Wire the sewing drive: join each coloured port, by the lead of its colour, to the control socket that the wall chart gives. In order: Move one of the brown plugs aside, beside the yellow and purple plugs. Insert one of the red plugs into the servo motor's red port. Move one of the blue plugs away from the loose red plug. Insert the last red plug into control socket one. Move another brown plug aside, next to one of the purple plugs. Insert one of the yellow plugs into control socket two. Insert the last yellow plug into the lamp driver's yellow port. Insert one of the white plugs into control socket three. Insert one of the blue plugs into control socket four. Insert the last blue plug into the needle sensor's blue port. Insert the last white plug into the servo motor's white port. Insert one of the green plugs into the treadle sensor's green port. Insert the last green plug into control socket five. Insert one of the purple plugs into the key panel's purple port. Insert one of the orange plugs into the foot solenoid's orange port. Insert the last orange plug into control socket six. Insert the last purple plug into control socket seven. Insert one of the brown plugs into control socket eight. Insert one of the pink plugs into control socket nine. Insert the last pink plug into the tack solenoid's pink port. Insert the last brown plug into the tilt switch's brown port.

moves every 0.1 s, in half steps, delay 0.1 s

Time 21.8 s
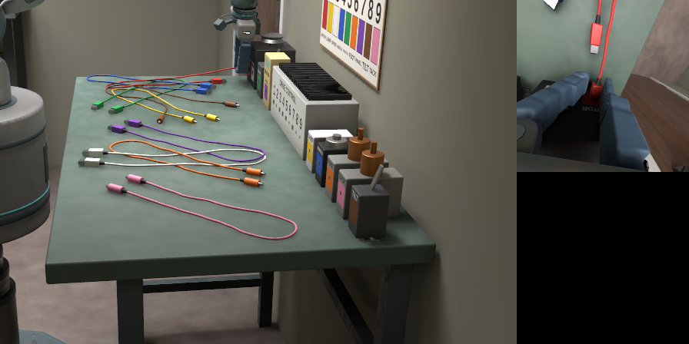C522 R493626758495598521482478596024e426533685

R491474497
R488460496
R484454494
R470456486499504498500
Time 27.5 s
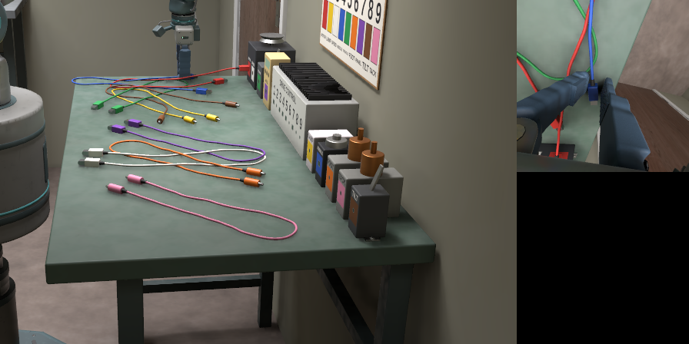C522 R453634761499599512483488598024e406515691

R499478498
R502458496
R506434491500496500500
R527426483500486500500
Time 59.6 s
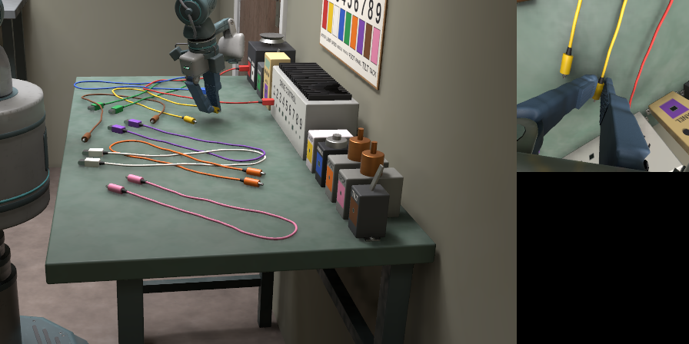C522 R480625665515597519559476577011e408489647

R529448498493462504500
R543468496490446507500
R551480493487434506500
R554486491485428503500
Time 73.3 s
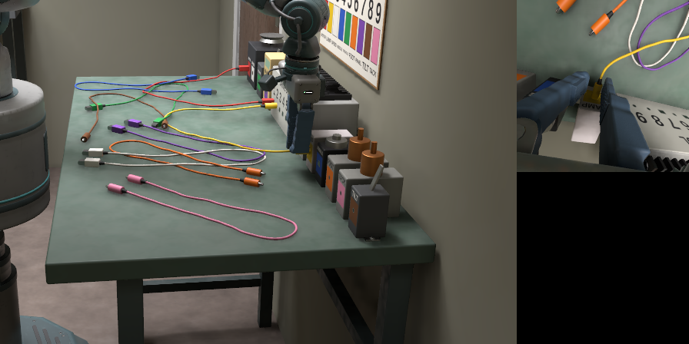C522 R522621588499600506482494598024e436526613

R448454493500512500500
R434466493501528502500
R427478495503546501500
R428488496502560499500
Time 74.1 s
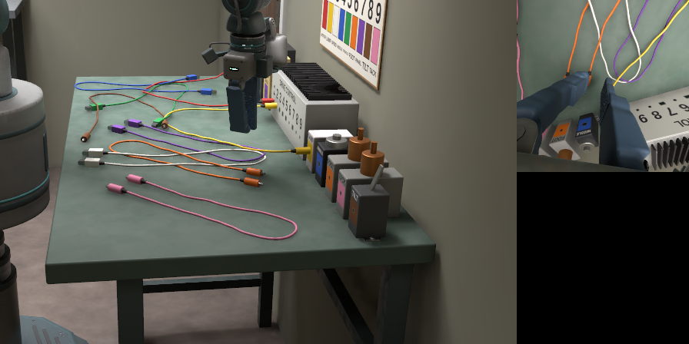C522 R496614586504600507551492586024e417501614

R430496498502576499500
R431494500500576500500
R431494500500574500500
R430496498500574500500
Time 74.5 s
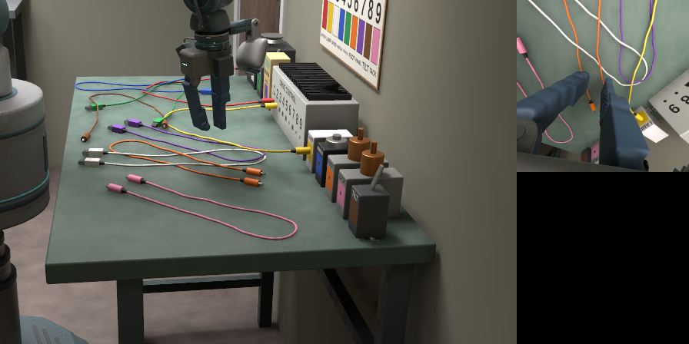C522 R482613586508600504588491547024e407492616

R428496496502574499500
R430496498502574499500
R430496498500574500500
R430496498500576500500
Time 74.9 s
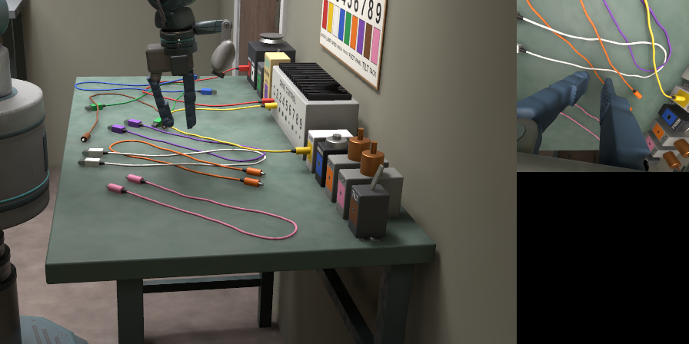C522 R467613585510599500599490494024e397485618

R430496498500576500500
R430496498500574500500
R430496498498574501500
R430496498498576501500
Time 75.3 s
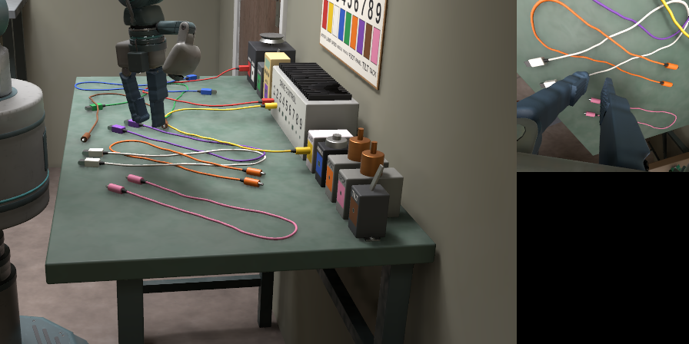C522 R453613584509599494582489443024e388481621

R430496498500576500500
R428496496500574500500
R428496496498574501500
R430496498498574501500
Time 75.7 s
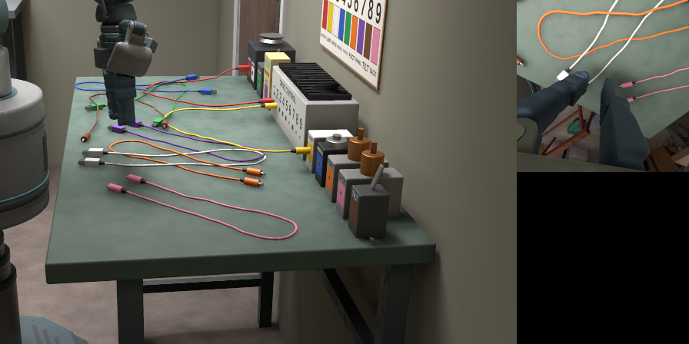C522 R440612583506599490546489412024e382478623

R431496500498570501500
R442496499498558501500
R460498500498542501500
R477498501500526500500
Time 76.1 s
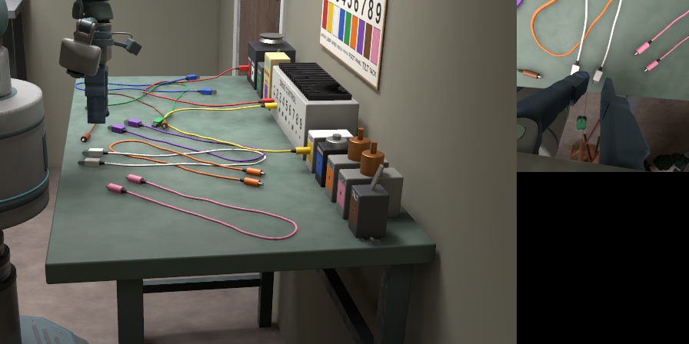C522 R427612583500599488499488401024e375475625

hold
hold
hold
R499510498
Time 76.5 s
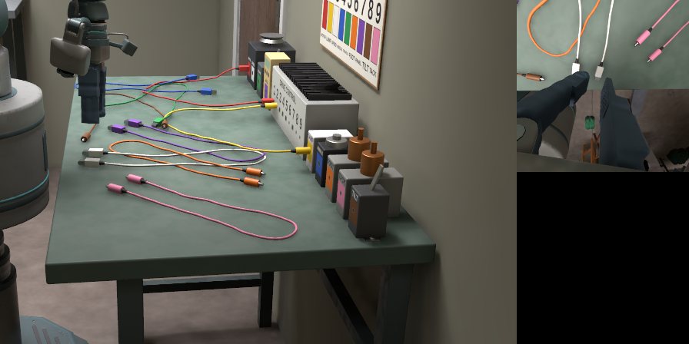C522 R426612583500599488494488401024e375475625

R500526496
R500550493501502502500
R502564489500504500500
R502568489
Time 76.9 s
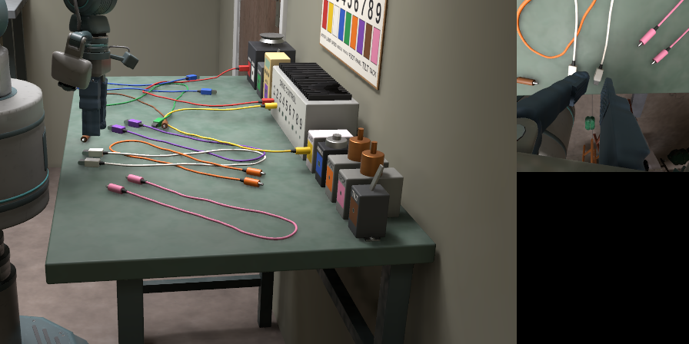C522 R426622581499599488493488401024e383479619

R500560493499502498500
R499546498
R498532501
R497518502
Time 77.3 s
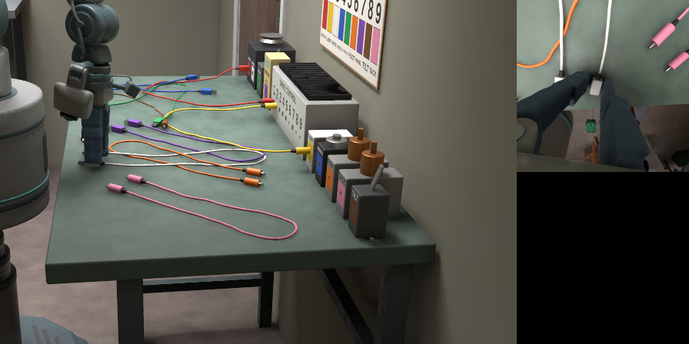C522 R427633580499599488492488401024e391484613

R497508502
R497502502
hold
hold
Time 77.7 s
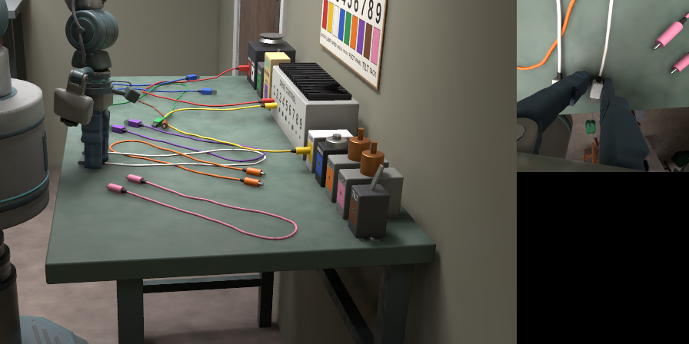C522 R427634580499599488492488401024e392485613

R497500502500500500476
hold
hold
hold
hold
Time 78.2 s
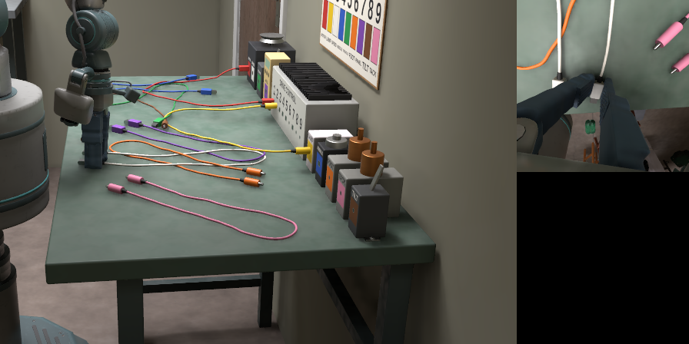C522 R427634580499599488492488401015e392485613

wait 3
R497486502
R499470503
R500448504500498500500
R504434507500492500500
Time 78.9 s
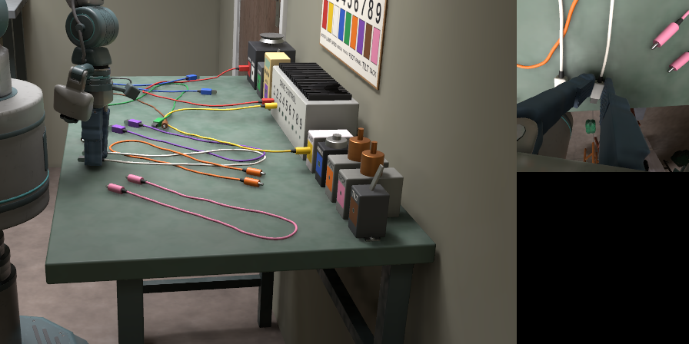C522 R427630580499599488492488401015e388482616

R516438518500476500500
R531456533500458500500
R545476544498442501500
R553488552500430500500
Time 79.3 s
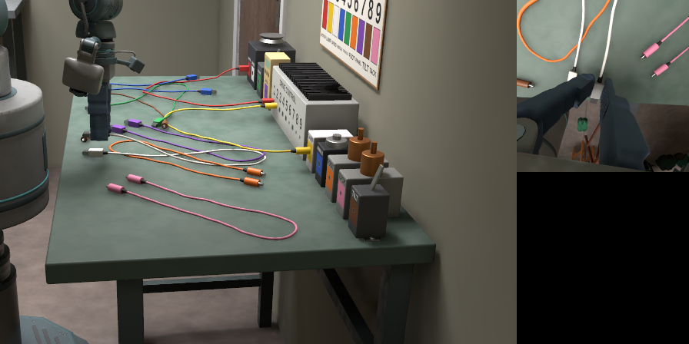C522 R432619585502599487514487402015e383478623

R556494557502426499500
R555496560502424499500
R557494558501424497500
R557494558501424497500
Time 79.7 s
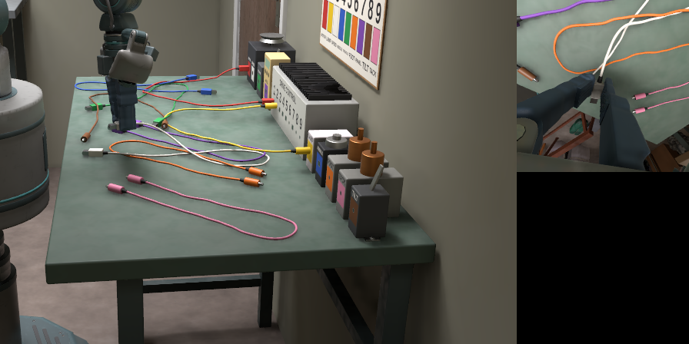C522 R442619595506599489558488419015e385478626

R554494558501426497500
R555496560502426499500
R555494560502424499500
R557494558502424499500
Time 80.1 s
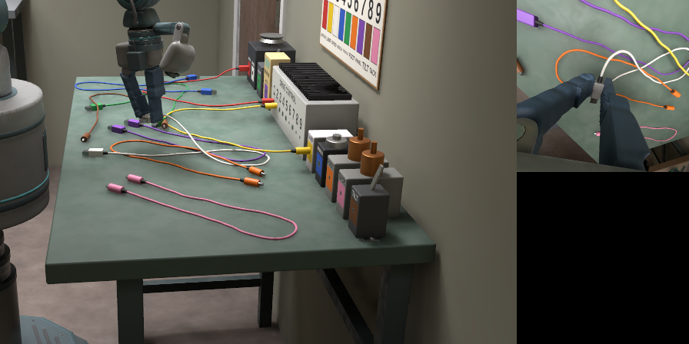C522 R456618609512599495594487467015e391480630

R554494558501424497500
R554496558502424499500
R555494560502424499500
R555494560503424498500
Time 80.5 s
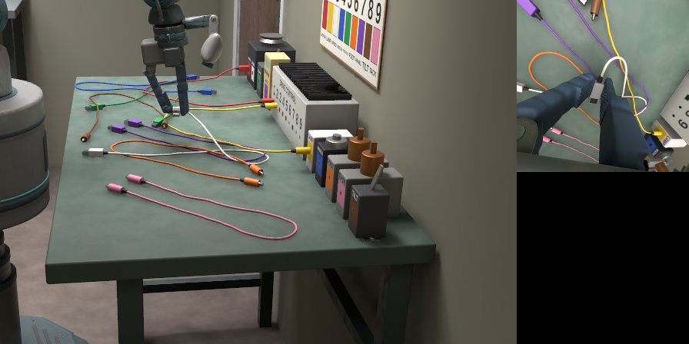C522 R468617621512599502597487522015e397483633

R552494559503424498500
R552494559502424499500
R552494559502424499500
R552494559501424497500
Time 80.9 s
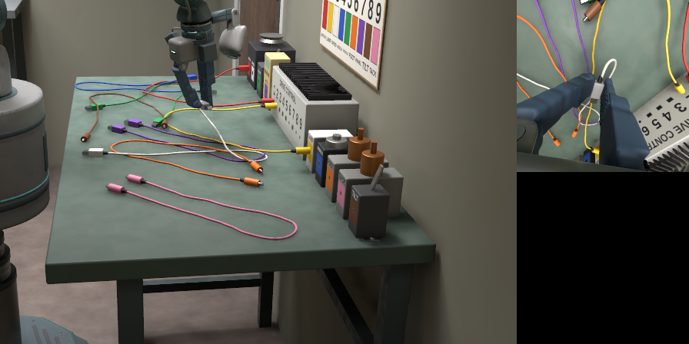C522 R480616634509599509571487569015e405487636

R551494557503424498500
R552494559502426499500
R553494556502426499500
R552498555502428499500
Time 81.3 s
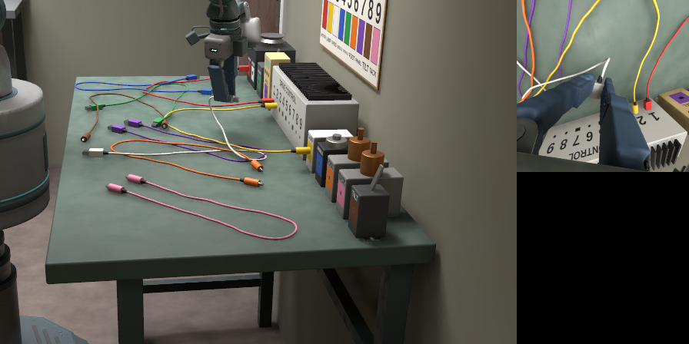C522 R491616646503599514524486596015e415494640

R550510548502440499500
R548526538502456499500
R542538525502476499500
R533542514502490499500
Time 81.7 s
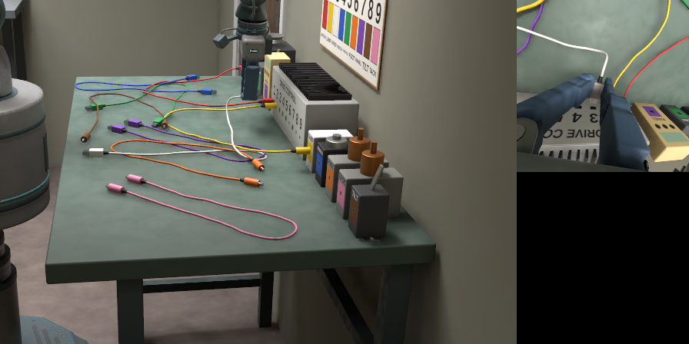C522 R502620655497599515485485598015e425504644

R522530508
R510514505
R502502503
R498500501499500498500
